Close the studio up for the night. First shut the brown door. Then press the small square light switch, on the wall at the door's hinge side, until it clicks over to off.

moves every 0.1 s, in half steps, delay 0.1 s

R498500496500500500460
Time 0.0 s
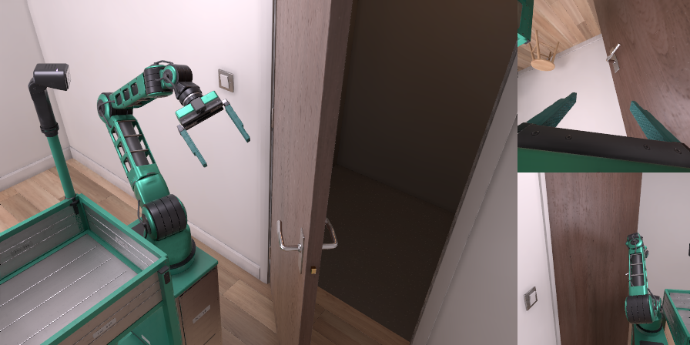C536 R480664499553549431585469543128e369679597

R504506494507502495460
R514516487518506490460
R528530475531510482500
R543544464544516477500
R549552457553522471460
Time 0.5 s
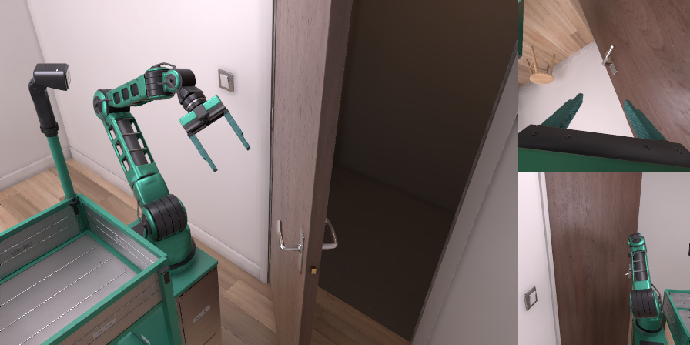C536 R486671494555556438582451528088e368670589

R555554455557526471460e522418434
R552552454560528472460e533416429
R552550454559530475460
R550546454557534475481
R549544453558536477500
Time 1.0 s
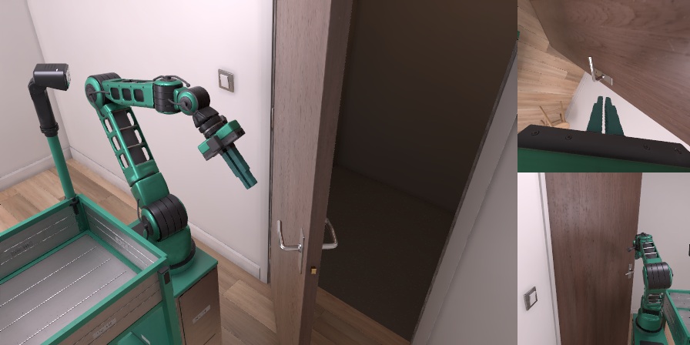C536 R500685482556570457566430473000e375648568

R546540454559538481500
R542536456558538484500e556440423
R540536457556542484500
R535532461555542487500
R533528464554542490500
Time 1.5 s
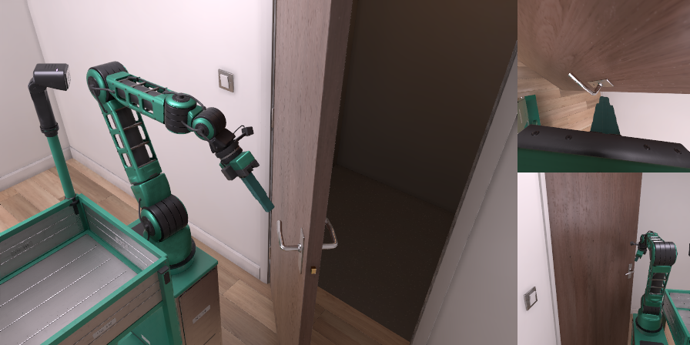C536 R511695471556579476535450421000e388632546

R527524467551542493500
R519516474541536495500
R511510480529526496500
R506504489516516497500
R502502495508506499500
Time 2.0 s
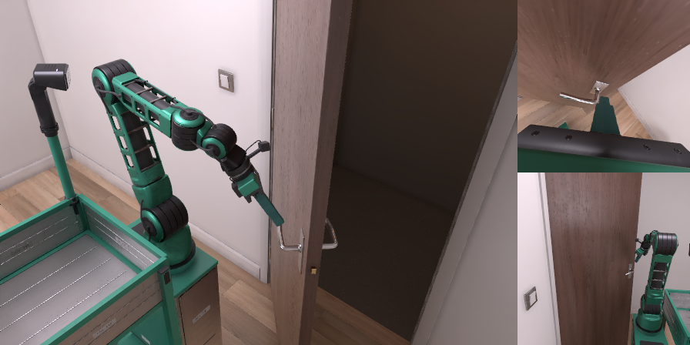C536 R516699465554583487508479402000e397627533

hold
hold
hold
hold
R497498497
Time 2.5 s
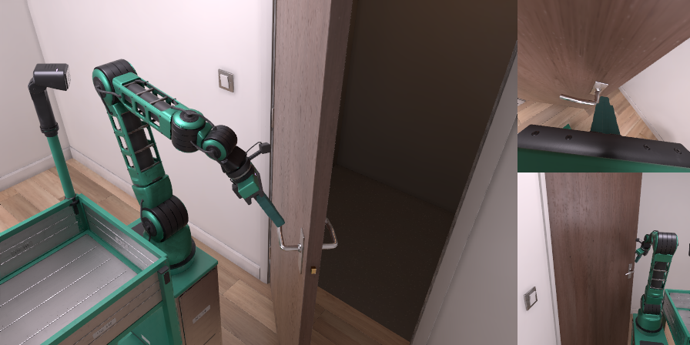C536 R516700465555583488507481402000e397627533

R496496495
hold
hold
R503500497
R519500498500498500500
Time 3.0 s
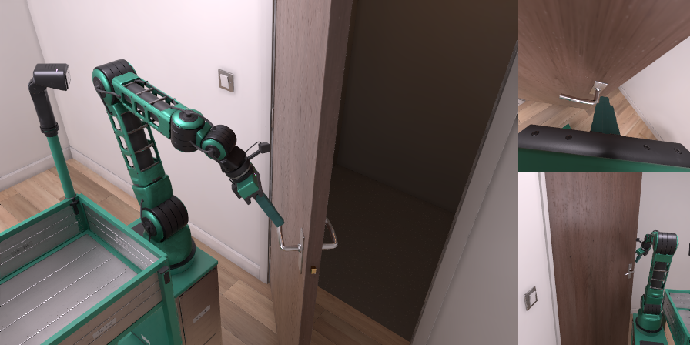C536 R516699465555583488507480402000e397627532

R537500499500496500500
R551500502500496500500
R557498501501496497500
R556500504
R552498504501498497500
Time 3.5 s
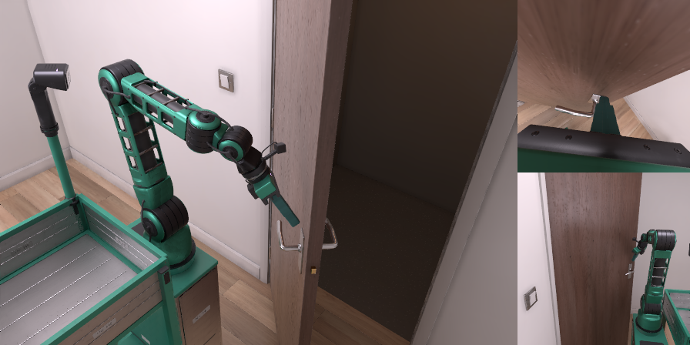C536 R529699466555583490511481402000e405624525

R553498506501496497500
R564498507498494496500
R576500509498490496500
R586500513498486496500
R599500516498484496500
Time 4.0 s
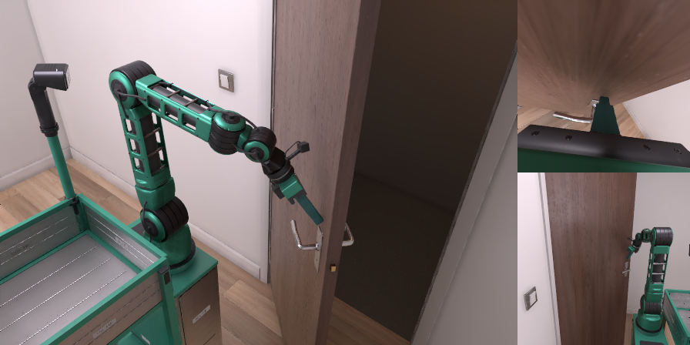C536 R548700468558581493517480404000e417622517

R605498520498482496500
R604498525498482494500
R606498528498482494500
R604498534498482494500
R602500534498482496500
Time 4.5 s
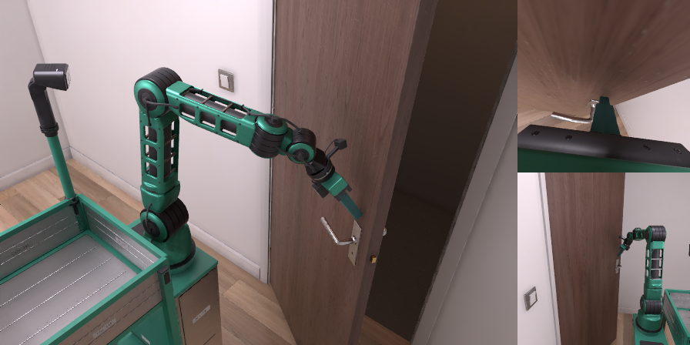C536 R576700475561580501532477408000e437623505

R598498536498482496500e588520462
R598500541499482494500
R598496545499482494500
R598498551498482494500
R595498553498482494500
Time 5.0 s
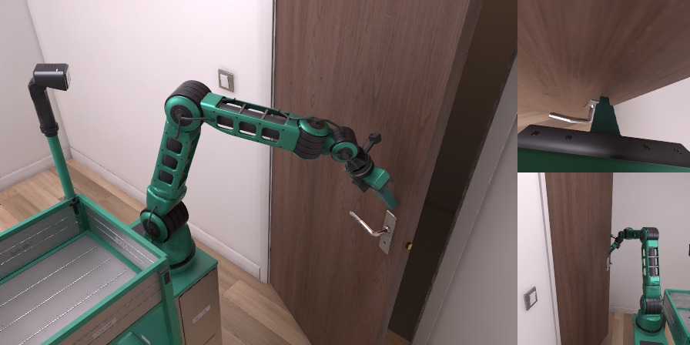C536 R603700487562578510547474415000e458629496

R590498553499484494500
R591500559500482496500
R587500561500482496500
R585500561499482494500
R578498560499484494500
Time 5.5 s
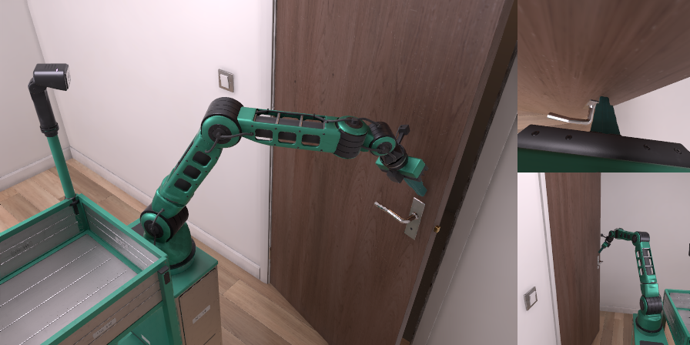C536 R628700502562576520559472425000e480640493

R571498559500486496500
R566498557500486496500
R554498551500486496500
R548498547500488496500
R542498541500490496500
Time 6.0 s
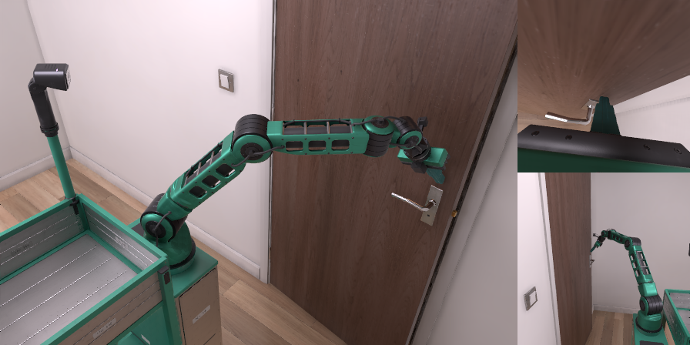C536 R645700517561575527568470433000e498653495

R535496535500492496500
R528498529499492498500
R522498525499494498500
R518498523501496497500
R515498520501496497500
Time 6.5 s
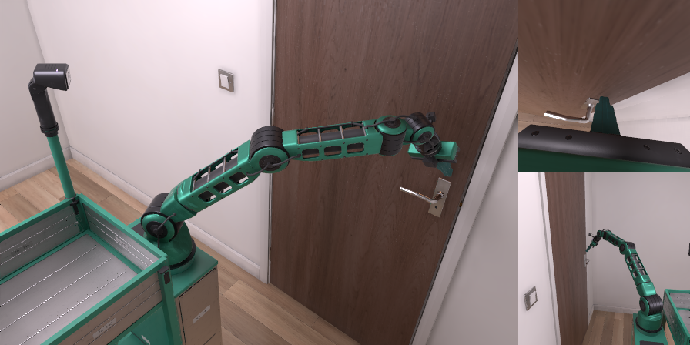C536 R652699525560574531571468438000e507662497

R516500517502496499500
R519500524501496497500
R523500527
R522500525502496495500
R518500523
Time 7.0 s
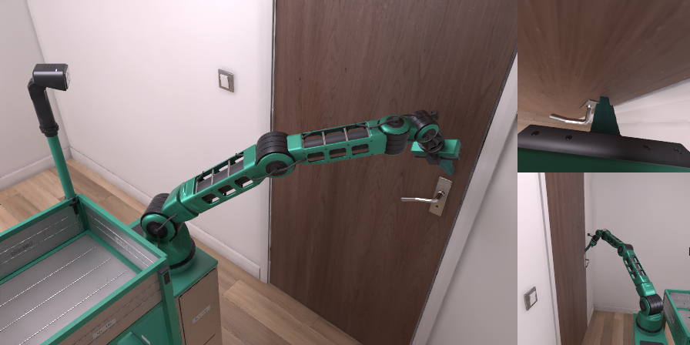C536 R654699527558575532573468440000e512667499

hold
hold
hold
R487498499504500500500
R464494492505500502500
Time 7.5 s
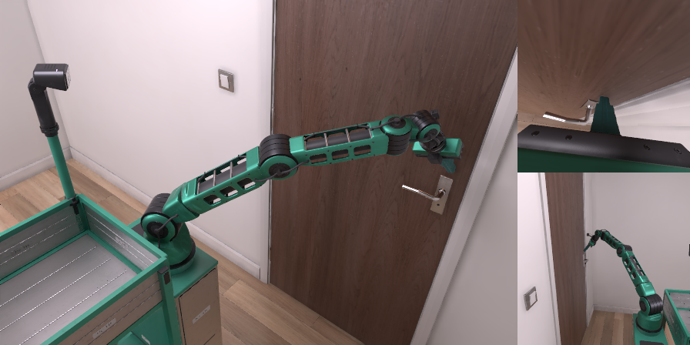C536 R655699529559574533574469440000e512667498

R429488487505502507500
R402484494506500508500
R388482509507500510500
R389484520507500510500
R387482531504500509500e429444511
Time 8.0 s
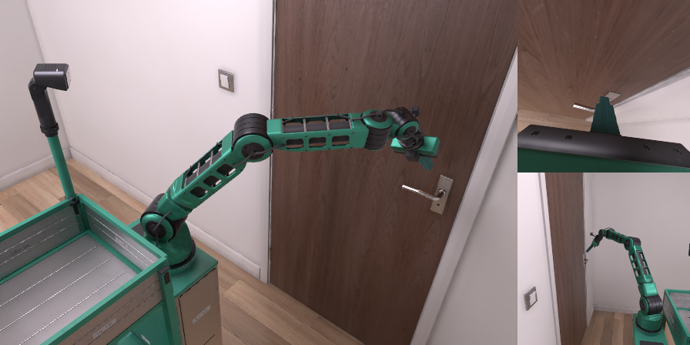C536 R631696531554576537575477438000e490646495

R390482537504500509500
R395484543504500509500
R395484545504500509500
R399482548503498507500
R400484550503498507500
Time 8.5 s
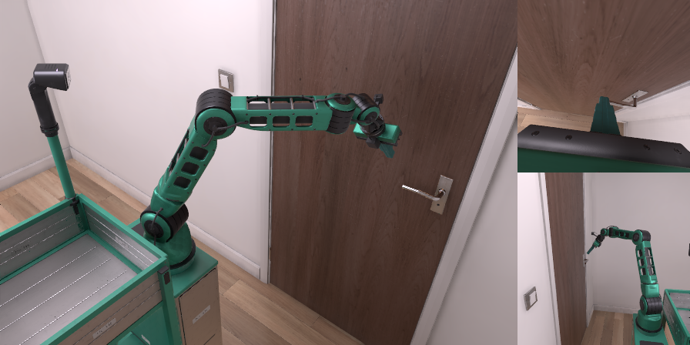C536 R604692544549578539576484437000e466632499

R400484552503500507500
R399484554505500507500
R401484558505498507500
R405486556503498507500
R403484559503500507500
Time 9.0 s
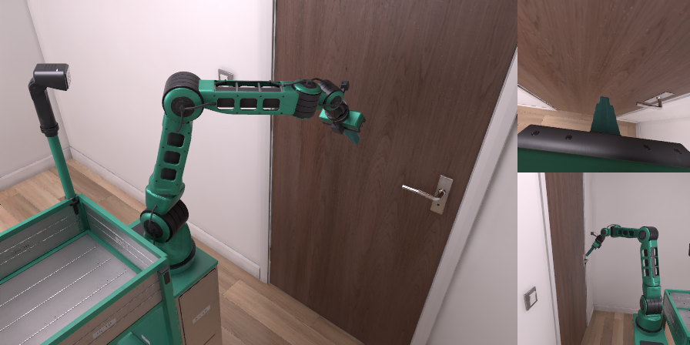C536 R578689560545579542576490436000e445625508

R406484560503500507500
R405484563502498506500
R409488561502498506500
R407486562503500507500
R407486562505500507500
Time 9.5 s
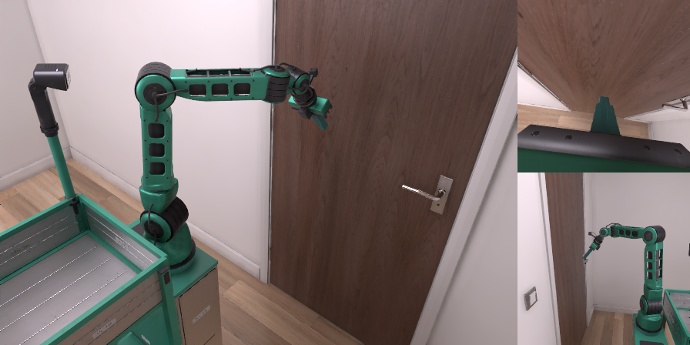C536 R554686577541580544577496436000e426622517

R406486565504500505500
R410488563502500506500e467502521
R408488566502498506500
R408490566503498507500
R407490568503498507500
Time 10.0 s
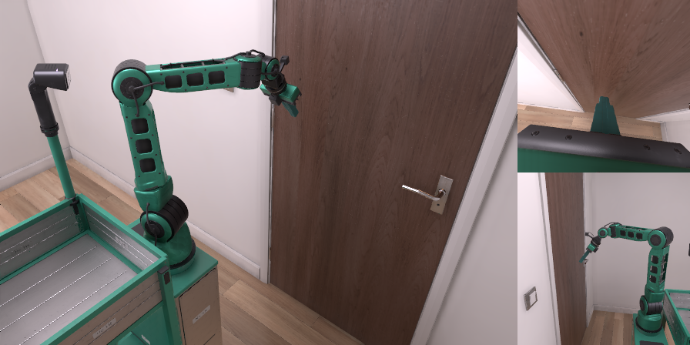C536 R530683596538580546577501436000e409623523

R409490567502500506500
R407488568504500505500
R412490568504500505500e492502506
R414492568502500506500e499500507
R412492568502500506500e505500502
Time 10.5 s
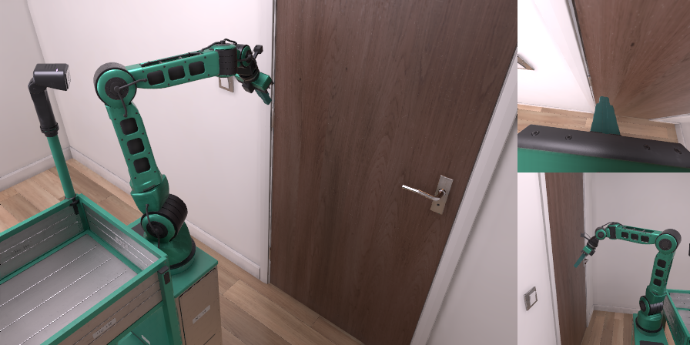C536 R506681616535580548576506435000e397625524

R410492569505498507500e511498500
R413492570505498507500
R415494569502500506500
R415494569502500506500
R416496569504500505500e529494512
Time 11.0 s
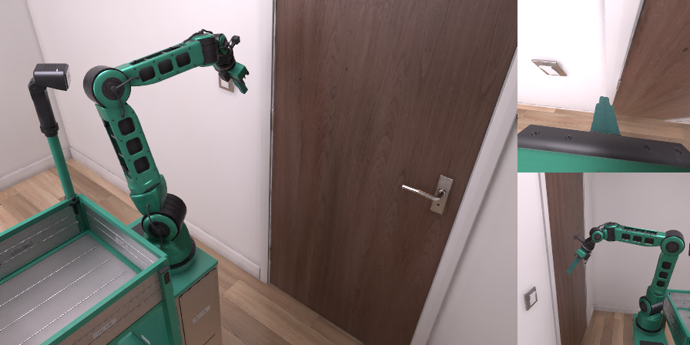C536 R483679636530581551576512436000e393626522

R426498560504500505500e531494517
R434498550e536494517
R457498532502500504500e538492516
R476498515
R492500501
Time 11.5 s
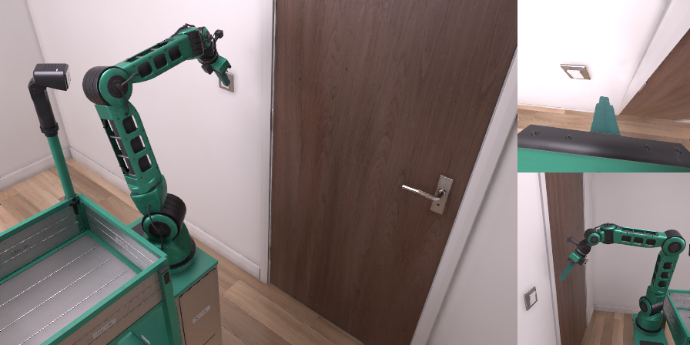C536 R470679648528581552575516436000e394626523

hold
hold
R486508508
R472518525
R460526543502500499500
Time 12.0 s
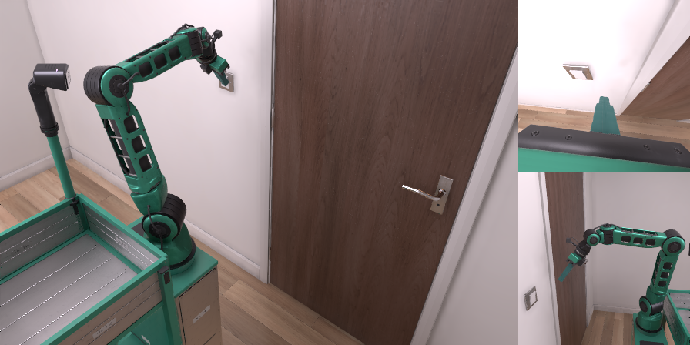C536 R468681652527581552575516436000e395626524

R458530553503500501500e534498544
R458530559503500501500e531502556
R464524563505500502500e524506566
R475520568507500501500e518510577
R490518568507500501500
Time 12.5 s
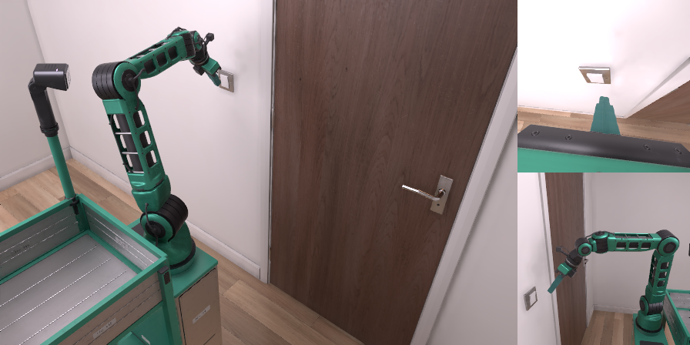C536 R459688670527579555575519436000e399626534

R501516558
R510508544504498500500
R513504531
R515500520
R511498515
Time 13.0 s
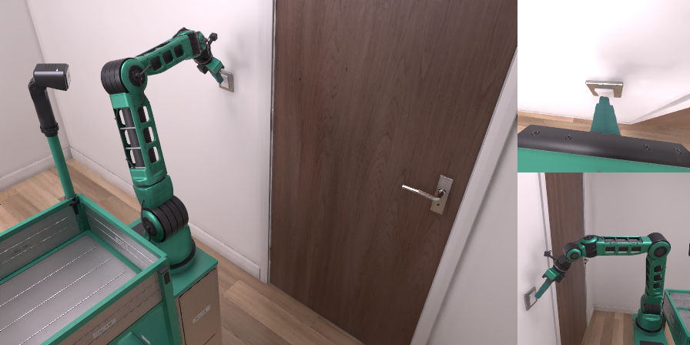C536 R462691682526578557575521437000e399629546

R511496510
R505498507
hold
hold
R490498487
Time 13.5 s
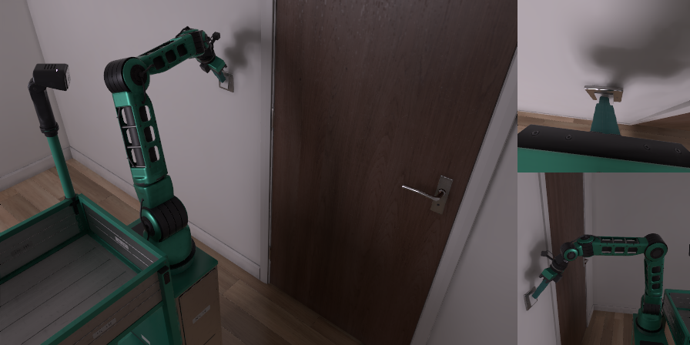C536 R464691683525578557575521437000e400630549

R477496473502502499540
R467488453502500499540e507490471
R464486442501500497540e513484453
R466484436501500497540e509488455
R469486439499500498540e498494466
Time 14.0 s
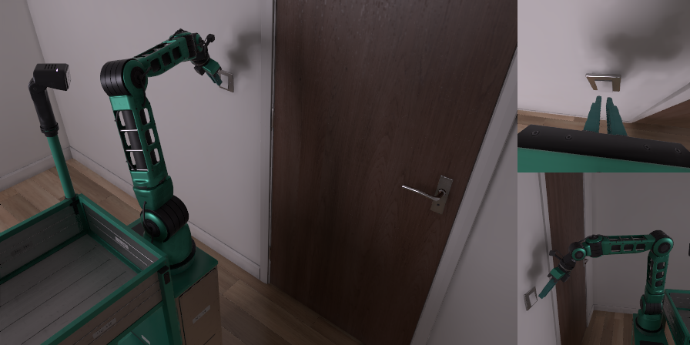C536 R457690673526578557575521438040e402626533

R479486441500502500540e487500480
R481488445499500498540e476502489
R485486450499500498540
R495486452498500501535
R499492468
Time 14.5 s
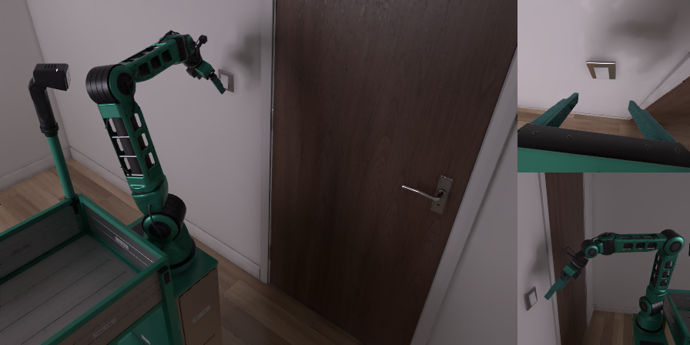C536 R453686661526578558575521438128e395626523

R501498482
hold
hold
hold
hold
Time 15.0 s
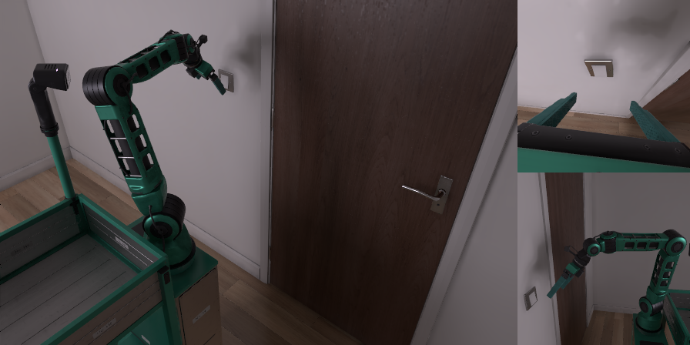C536 R454686660526578557575521437128e394626522

hold
hold
hold
hold
hold
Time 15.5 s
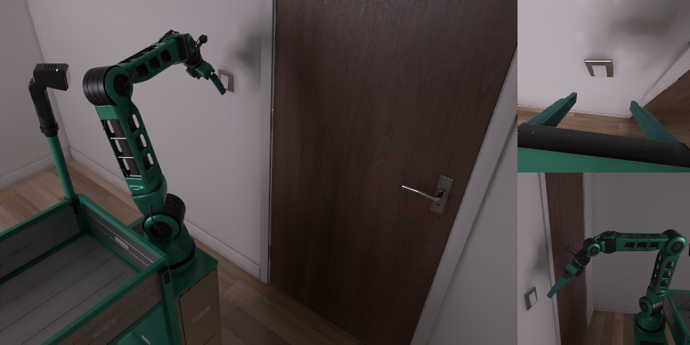C536 R454686660526578557575521437128e394626522

hold
hold
hold
hold
hold
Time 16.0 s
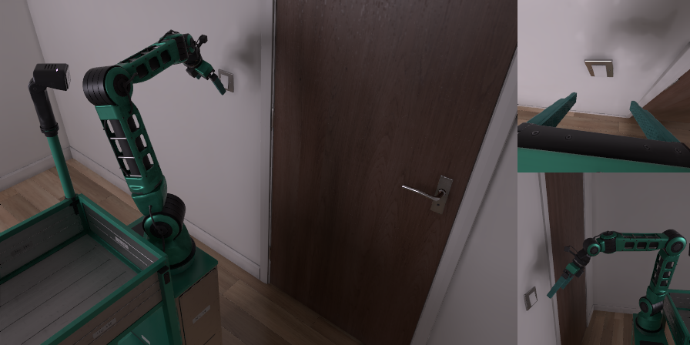C536 R454686660526578557575521437128e394626522

hold
hold
hold
hold
hold
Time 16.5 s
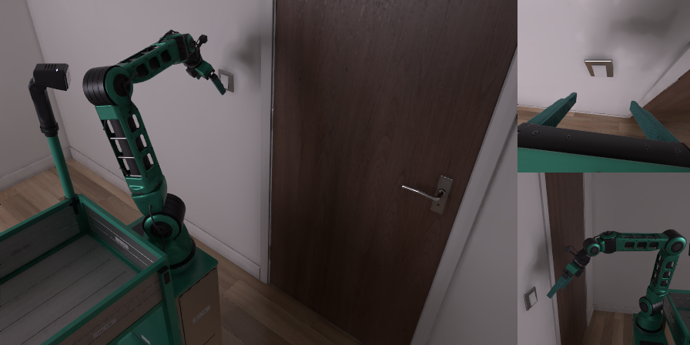C536 R454686660526578557575521437128e394626522

done
